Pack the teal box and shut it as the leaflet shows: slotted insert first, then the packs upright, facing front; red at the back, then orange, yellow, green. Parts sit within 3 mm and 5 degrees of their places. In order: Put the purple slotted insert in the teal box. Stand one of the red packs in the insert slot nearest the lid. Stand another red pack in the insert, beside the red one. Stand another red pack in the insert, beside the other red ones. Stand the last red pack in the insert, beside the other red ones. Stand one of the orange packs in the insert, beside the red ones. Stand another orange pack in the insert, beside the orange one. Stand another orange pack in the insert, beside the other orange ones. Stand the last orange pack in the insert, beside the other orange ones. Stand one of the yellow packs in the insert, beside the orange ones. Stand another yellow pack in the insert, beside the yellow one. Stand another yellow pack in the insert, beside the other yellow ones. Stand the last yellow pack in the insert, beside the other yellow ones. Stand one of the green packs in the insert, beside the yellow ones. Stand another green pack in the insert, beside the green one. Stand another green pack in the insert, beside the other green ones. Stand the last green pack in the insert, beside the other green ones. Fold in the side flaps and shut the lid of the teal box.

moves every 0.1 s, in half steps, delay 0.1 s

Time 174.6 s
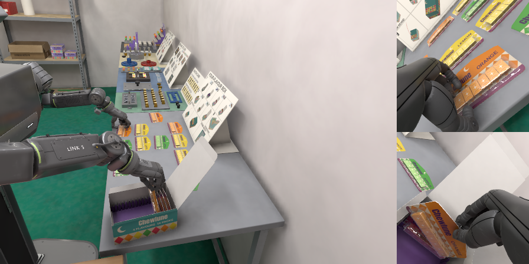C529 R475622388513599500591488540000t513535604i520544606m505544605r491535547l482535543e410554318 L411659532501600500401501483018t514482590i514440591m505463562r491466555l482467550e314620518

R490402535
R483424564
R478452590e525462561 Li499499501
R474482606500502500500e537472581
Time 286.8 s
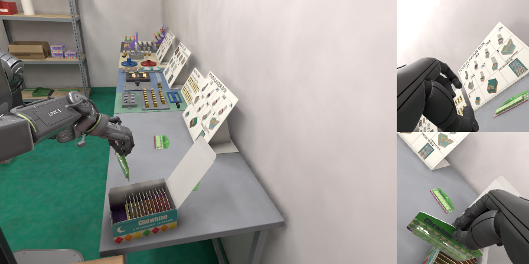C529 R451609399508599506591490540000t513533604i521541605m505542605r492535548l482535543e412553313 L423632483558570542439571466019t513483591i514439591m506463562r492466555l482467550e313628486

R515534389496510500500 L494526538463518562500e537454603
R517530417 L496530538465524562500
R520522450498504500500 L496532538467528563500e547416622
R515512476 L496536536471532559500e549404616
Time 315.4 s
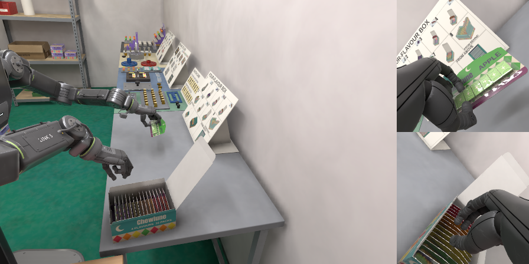C529 R449619395509600500591492541015t513525605i520553605m506554605r491534554l482533549e413557313 L458632497536592515410539478009t514476591i516448592m506462553r492465548l482465543e352610514

R499424617502496502500e533454600 L471456414524490434500
R497426618e526458604 L471460414524488434500
R496428620504496500500e520466607 L472462412524488434500
R496432620504496500500e514472610 L472464412524488434500
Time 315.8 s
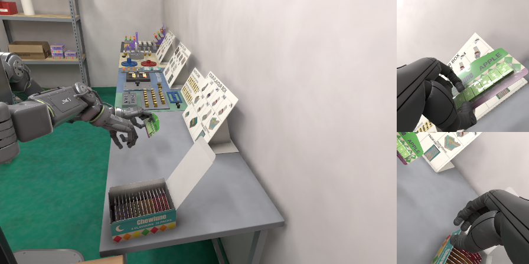C529 R449605417507600501590493543013t513526605i520552605m505552605r491534556l482533550e419549331 L455623483567568530434573481009t514476591i516448592m506462553r491465547l482465543e343626499

R497436614e506474605 L472468406523490436500
R498442604504498500500e499476597 L473468402523492436500
R499454582 L473468398523492440500
R500468556 L473468398520494444500
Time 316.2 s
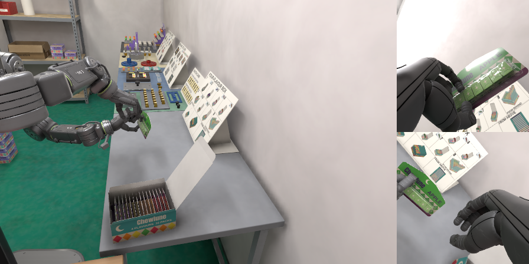C529 R449593438506600502589493545013t513526605i520552605m505552605r491534556l482533550e420544350 L450616468584533543469594489008t514476591i516449592m506462553r491465547l482465543e339635481

R499482528 L478474413517496456500
L481480433512498469500
L488488460506498483500
R498498498500500500500
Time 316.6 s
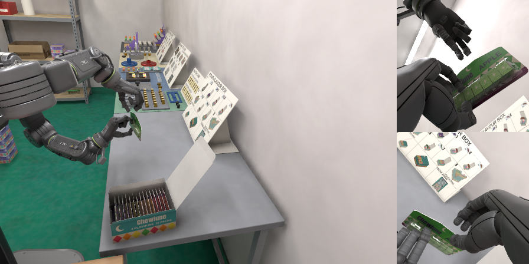C529 R449589446506600503589493545013t513526605i520552605m505552605r491534556l482533550e420542358 L447610453588503548497600499008t514476591i516449592m506462553r491465547l482465543e344637474

hold
hold
hold
R500510496502494502500
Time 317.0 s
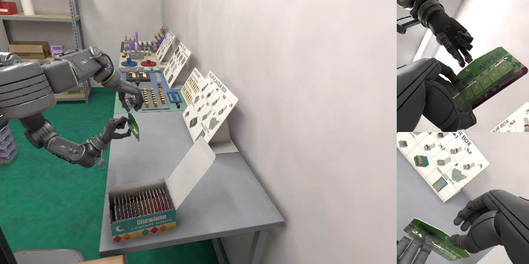C529 R449589446506600503589493545013t513526605i520552605m505552605r491534556l482533550e420542358 L446609451587500549500600500008t514476591i516449592m506462553r491465547l482465543e345637473

R503522494506490505500 L498498498
R503530494506490505500
R500530496
R500522498
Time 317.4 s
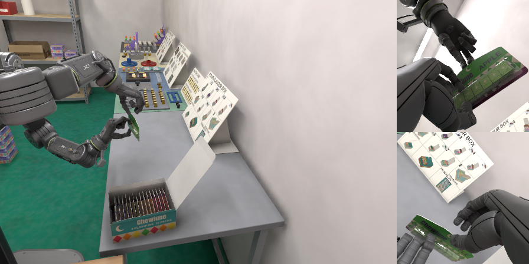C529 R449593445503600506587494549013t513526605i520552605m505552605r491534556l482533550e421546355 L446609451587500549500600500009t514476591i516448592m506462553r491465547l482465543e345637473

R498516500t500504500i500497500m500497500
R496510500t500506500i500495500m500495500
R496508500t500506500i500495500m500495500
R498504498t500506500i500494500m500495500
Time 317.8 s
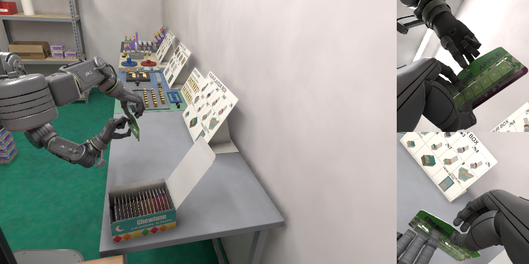C529 R449596445503600506587494550008t513529605i520550605m505550605r491534556l482533550e421548355 L446609451587500549500600500009t514476591i516448592m506462553r491465547l482465543e345637473

Rt500506500i500494500m500495500
Rt500503500
Rt501507497i499497498m500498498r500500499l501500499 Lt501495498i500507497r500499499
R496498496t501513494i498495497m500496496r500500498l501500498 L498498496t500498499i500502499r500499500
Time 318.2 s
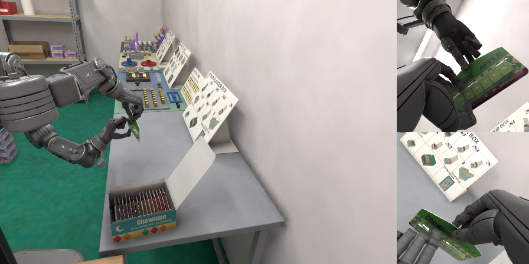C529 R449597445503600506587494550000t513534606i521544606m505545606r491534556l482533550e421548355 L446609451587500549500600500009t514476591i516448592m506462553r491465547l482465543e345637473

R497498494t502517493i497494497m499494496r500500497 L497498492t500501500i500499500r500501500
R499498494t501514494l501500498 L491500489t500502500i501499500r500501500
R498498496i498493497r500500498l501500498 L481500488t500503500i500499500
Ri499492497m500493497r500500498 L464500484t500503500i500498500
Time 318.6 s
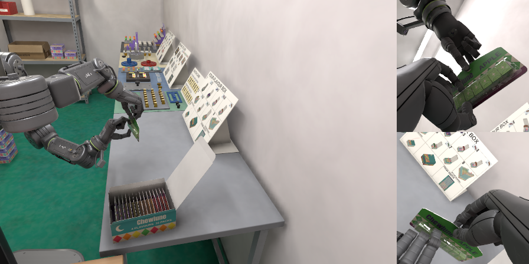C529 R449597445503600506587494550000t513536604i519545605m505545605r492533553l483533548e421548355 L446609450587500549500600500011t514477591i516446593m506462553r491465547l482465543e345638472

R498498496r500500498l500500498 L448502480502502502500t499505500i499493499m500501503r500500502l500501502
R508502485 L445504492501510510500t500504500i499493499m500501506r500501505l500502503
R518508468i498493497r500500498l500500498 L455506509502520520500t500502499m500502506l500502505
R519518436500510500500 L478502520502532534500i499498500m499500505l500500503
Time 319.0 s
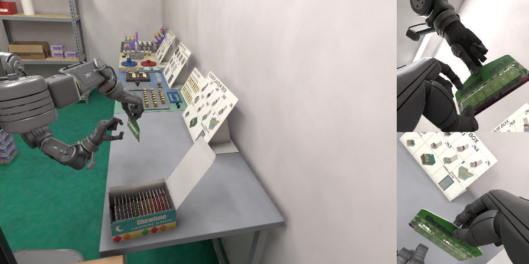C529 R450597443503600506587494550000t512536604i520544605m505545605r492533551l482533546e421549352 L437610448589504545496600500019t514483591i515440592m506463557r492466551l482466545e335637476

R515526405500520500500e498504427 L498496520503540545500t500499500m499500504r500500502l500500502
R499532381498532498500r500501498l500501499e494504415 L513488513505546549500r500500502l500500501
R485534369498538498500e486486414 L517482506505550549500m500500502l500500501
R473534364498538498500e478478411 L518478502505552549500r500500502l501500501
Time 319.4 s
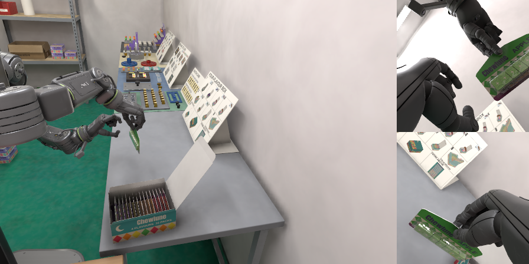C529 R453602426505600505592493538000t512536604i520544605m505545605r492534549l482533544e420549338 L438611451593529523469595506018t514482591i514439592m505464562r492466554l481467548e330630490

R467534361498530498500e468462410 L520478498504552551500
R463534361496514498500e458472393 L522480499504550553500
R463532361496498498500 L522484499504550553500l500500501
R467532363496486498500r500501499l500501499 L524486499504550553500
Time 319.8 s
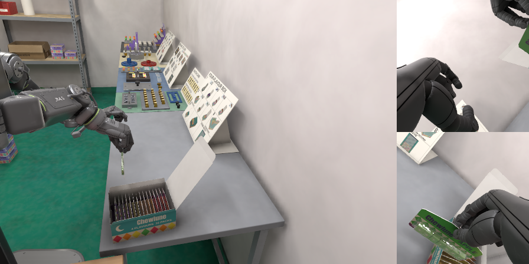C529 R448608405508600504597491523000t512536604i520544605m505545605r492534548l482534544e416545324 L441608450585553498449583520018t514482591i514439592m505463562r492466555l482467549e340618509

R476532373498482498500 L526484499504550555500
R494530407498486498500 L528482501504546553500
R510524445498492500500 L528482505505542549500l500501500
R515514476498496500500r499501500 L525482507502532536500
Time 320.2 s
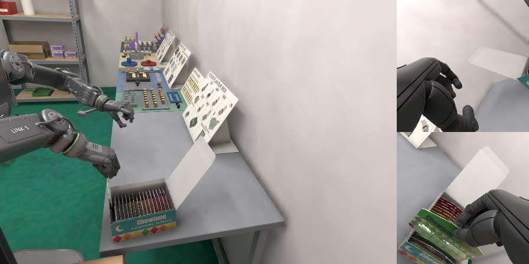C529 R445614381510599504594490532000t512536604i520544605m505545605r492535547l482535543e403550301 L445607448555580476433560543018t514482591i514439592m505463562r492466555l482467550e358587526

L522484504499522524500
L512488501
L504494498
hold
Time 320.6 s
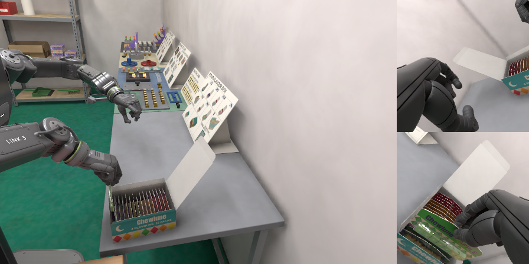C529 R447615380509600503594490534000t512536604i520544605m505545605r491536547l482535543e403551300 L449605449541586470431550552018t514482591i514439592m505463562r492466555l482468550e362581527

hold
R498500500
R498502500
R498510502500502500500
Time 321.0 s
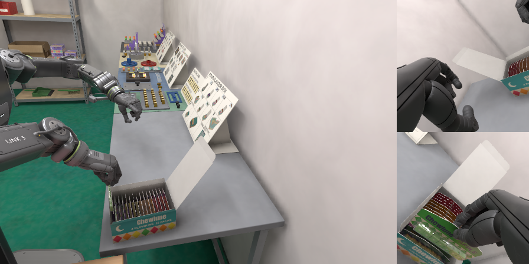C529 R446616380509599503594490533000t512536604i520544605m505545605r491536547l482535543e403551300 L449605449540587470431550552018t514482591i514439592m505463562r492466555l482468550e362581527

R498518502
R500522502498502500500
R500524500498502500500
R498530500
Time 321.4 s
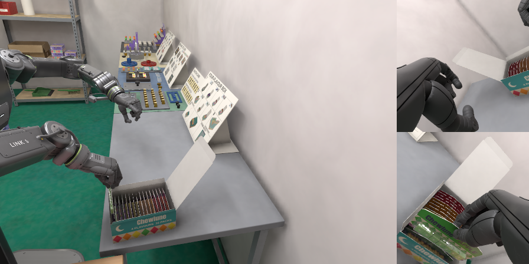C529 R447619380509600502594490532000t512536604i520544605m505545605r491536547l482535543e404552301 L449605449540587470431550552018t514482591i514439592m505463562r492466555l482468550e362581527

R496538498500502498500
R494544497
R494544497
R496536500
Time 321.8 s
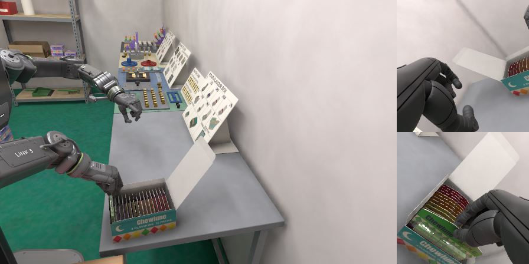C529 R446626380510599502594490531000t512536604i520544605m505545605r491536547l482535543e405556302 L449605449540587470431550552018t514482591i514439592m505463562r492466555l482468550e362581527

R498526500
R498514500
hold
hold
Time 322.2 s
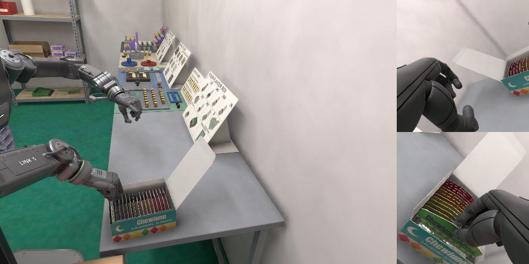C529 R446630380510599502594490531000t512536604i520544605m505545605r491536547l482535543e406560302 L449605449540587470431550552018t514482591i514439592m505463562r492466555l482468550e362581527

hold
R496504498e503498506
R496510498
R496518498
R496522498
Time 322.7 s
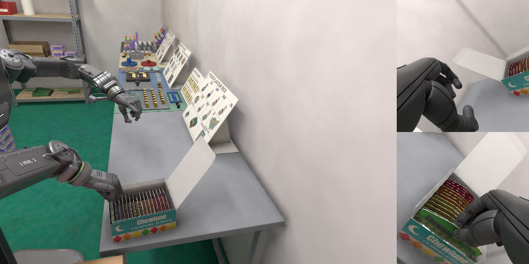C529 R446632380510599502594490532000t512536604i520544605m505545605r491536547l482535543e406561303 L449605449540587470431550552018t514482591i514439592m505463562r492466555l482468550e362580527

R498522498500502500500
R500520500
R498514500
R498506500
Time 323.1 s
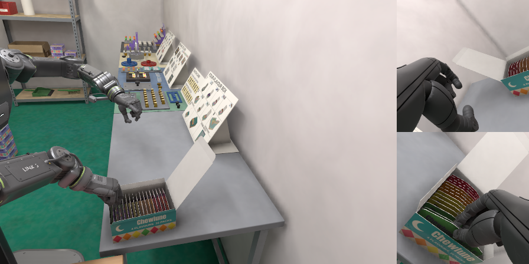C529 R446636380510599502595490531000t512536604i520544605m505545605r491536547l482535543e406563303 L449605449540587470431550552018t514482591i514439592m505463562r492466555l482468550e362580527

hold
hold
Rt501510496i499495498m500495497
R498500500t500503499i500498499m500498499
R498502500t500499500i500501500m500501500
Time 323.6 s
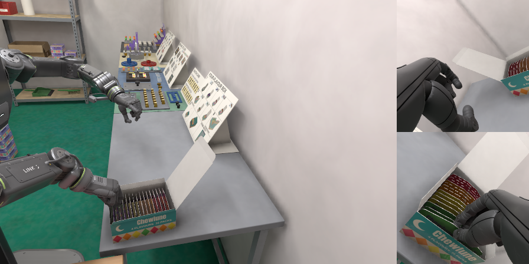C529 R446636380510599502595490531000t512535604i520544605m505545605r491536547l482535543e407563303 L449605449540587470431550552018t514482591i514439592m505463562r492466555l482468550e362580527

Rt500499500i500501500m500501500
R498494498t500498500i499502500m500502500
R498484498t500497500i500502500m500502500
R498474498t500492500i500505500m500505500r500500501l500500501
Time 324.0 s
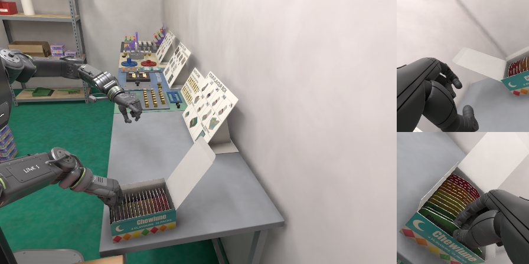C529 R446636380510599502595490531001t512534604i520547605m505547605r491536547l482535543e407564303 L449605449540587470431550552018t514482591i514439592m505463562r492466555l482468550e362580527

R498466500t500491500i500506500m500506500r500499504l501498502
R498452500t500493500r500499503l500498504e496468498
R498440500r500499505l500499503e494456495
R498444498l500500502e493464495
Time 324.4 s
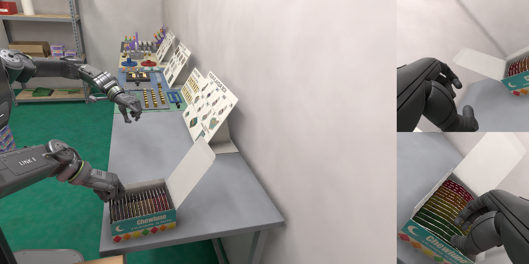C529 R446629380510599502595490531015t512525604i520553605m505553605r491535551l482533546e406560302 L449605449540587470431550552018t514482591i514439592m505463562r492466555l482468550e362581527

R496456498r500499504l501500501e493472493
R496476500r500500502l501500501
Rr500500502l500500501 L498498498
Rl500500501
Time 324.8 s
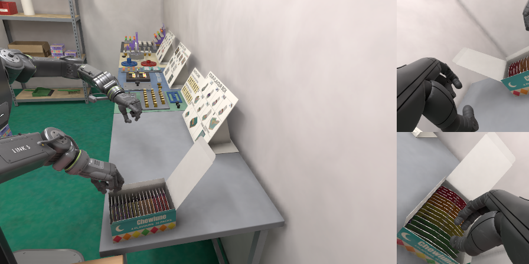C529 R446622380510599502595490531016t512525604i520553605m505554605r491534555l482533548e405554302 L449605449540587470431550552018t514482591i514439592m505463562r492466555l482468550e362580527

Rl500500501
Rl501500501
Rl500500501
Rl500500501 Lt500504504i499494503m500499504r500500501
Lt500517511i500478506m499490521r500499513l501500504
Lt500532509i502462502m498461534r498479536l499493526
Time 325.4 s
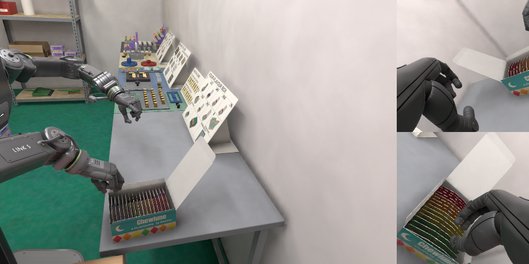C529 R446622380510599502595490531016t512525604i520553605m505554605r491534556l482533549e405554302 L449605449540587470431550552023t514484593i513435594m505463565r492467556l482468550e362580527

Lt499541496i504463495m498434524r496442537l495465538
Lt499532489i504476493m500437506r498428517l491433519
Li503488494m500462493r500450499l491437495
Lt500506494r502480493l496463481
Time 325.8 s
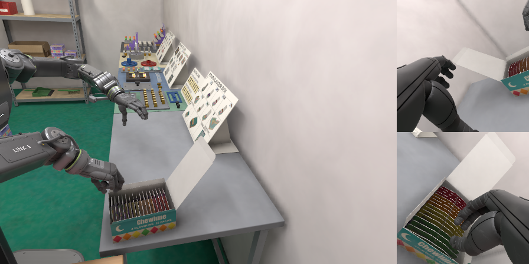C529 R446622380510599502595490531016t512525604i520553605m505554605r491534556l482533550e405554302 L449605449540587470431550552081t513527593i517394592m503396595r488405595l475417588e362580527

Lt500502497r501490494l501488488
Lm500499499l502495494 B500501500
Li500499500l501497496 B503508498
B509520494
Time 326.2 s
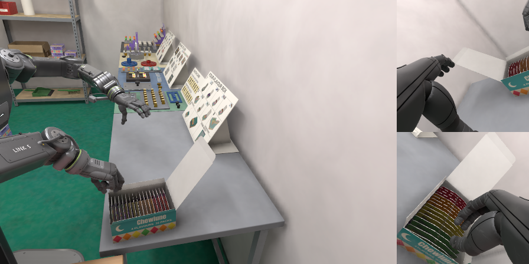C529 R446622380510599502595490531016t512525604i520553605m505554605r491534556l482533550e405554302 L449605449540587470431550552081t513531589i518390590m503389591r490390588l474395571e362580527

B515534491
B520544488
B522550487
B522550487
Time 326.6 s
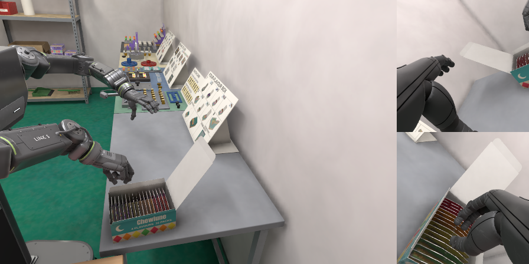C529 R452622392510599502596490528016t512525604i520553605m505554605r491534556l482533550e408554314 L457605461539587469432550554081t513531589i518390590m503389591r490389587l474395570e371580539

B520546488
B517537490
B511524493
B505510497
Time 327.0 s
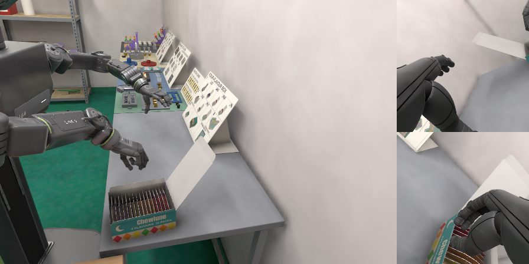C529 R459622408510599501596490525016t512525604i520553605m505554605r491534556l482533550e412554330 L466605476538587467434550556081t513531589i518390590m503389591r490389587l474395570e384580558

hold
hold
hold
hold
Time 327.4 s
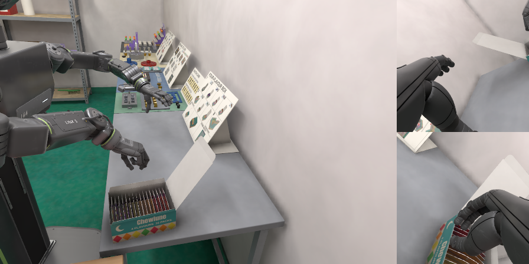C529 R459622407510599502596490524016t512525604i520553605m505554605r491534556l482533550e412554332 L466604475538587468435550557081t513531589i518390590m503389591r490389587l474395570e386581560

hold
hold
hold
hold
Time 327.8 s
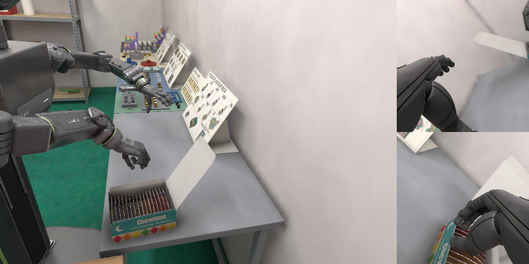C529 R459622408510599501596490524016t512525604i520553605m505554605r491534556l482533550e413554333 L467605477538587467434550557081t513531589i518390590m503389591r490389587l474395570e386580560

R512488497t500494500i500507500m500506500 L492502479
R530476497t500488500i500512500m500512500 L487508458500502500500
R557452494500506502500t500484500i500516500m500516500 L479516423504512498500
R575430492500514504500t500486500i500514500m500514500 L473520398508524497500
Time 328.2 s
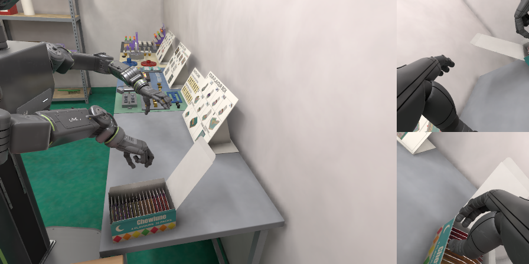C529 R463620408510599501597490524033t512517604i520562605m505562605r491534556l482533550e413553333 L465606472538587467435550557081t513531589i518390590m503389591r490389587l474395570e387583559

R590412490499522506500e516446532 L469522384513540495500
R598404489499524506500e521444543 L469522382517552494500
R606404488499516508500 L469524382521560492500
R612408491499506510500 L469524382521560488500
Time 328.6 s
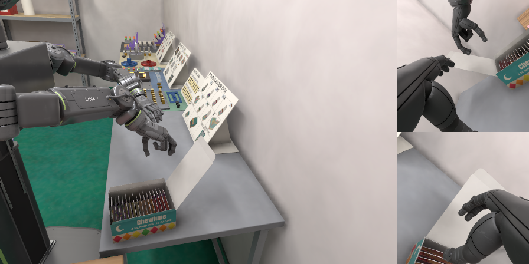C529 R479605406506600500599494512055t512506604i520573605m505573605r491534556l482533550e415545338 L460610451532589466453546576081t513531589i518390590m503389591r490389587l474395570e398589550

R620424491499490510500 L468526376524554487500
R625440494499476508500 L467528367526546485500
R627466496499468506500 L466530359528528483500
R617490495500466504500 L464532353528510481500
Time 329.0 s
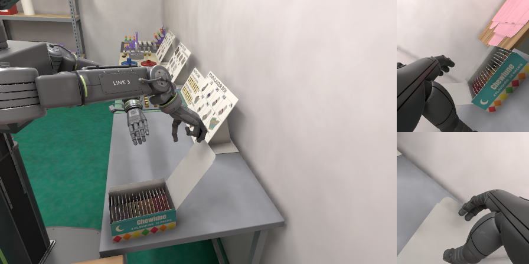C529 R501592405498600499598502519055t512505604i520573605m505573605r491534556l482533550e421541348 L455616429529591471484535592081t513531589i518390590m503389591r490389587l474395570e414591535

R579516495500474500500 L467532351528490483500
R537532492500486498500 L469534352526474485500
R509528493 L474534356524466487500e523530315
R498514496500498498500e503506506 L479534365519464488500e506518324
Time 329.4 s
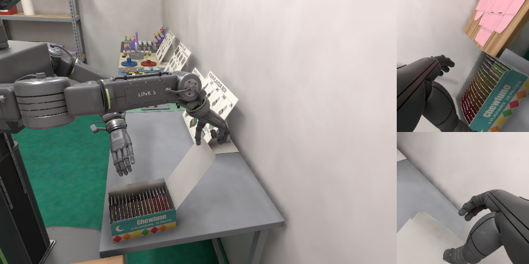C529 R515595404496600499594504533055t512505604i520573605m505573605r491534556l482533550e429549359 L450623399539592492478518596081t513531589i518390590m503389591r490389587l474395570e426599499

L488528392513474491500e497504363
L496522425507484495500e496492407
L500514464
L501506488
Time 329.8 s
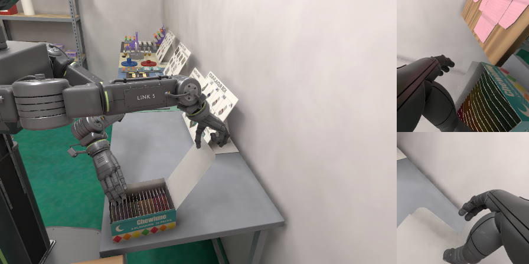C529 R515595403497600500594503534055t512505604i520573605m505573605r491534556l482533550e428549360 L449628384542591503467512594081t513531589i518390590m503389591r490389587l474395570e426599481

hold
hold
hold
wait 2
R498498504 L500498504
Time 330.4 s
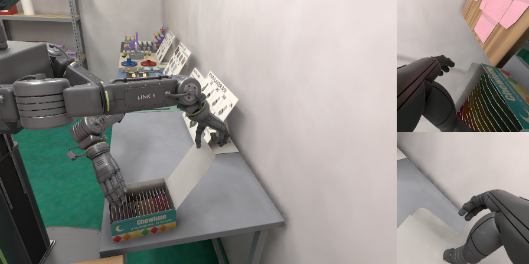C529 R515595403497600499594503534055t512505604i520573605m505573605r491534556l482533550e428549360 L449628383543590503467513593081t513531589i518390590m503389591r490389587l474395570e425599479

R495498506 L499498506
hold
hold
hold
R496510502492500519500 L498522502e502496502
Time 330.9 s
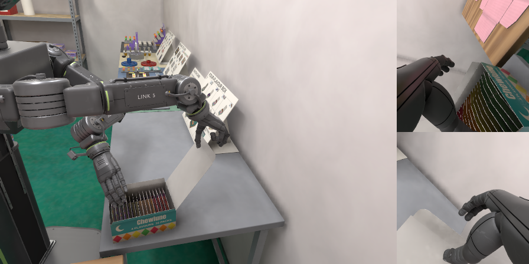C529 R515595404497600499594503534055t512505604i520573605m505573605r491534556l482533550e428549360 L449628384543590503467513593081t513531589i518390590m503389591r490389587l474395570e426599479

R492522501486500535500 L498542502e504494504
R484530502488500533500 L498546504e502498502
R478530501 L500534502500500502500
R480520496 L501518490
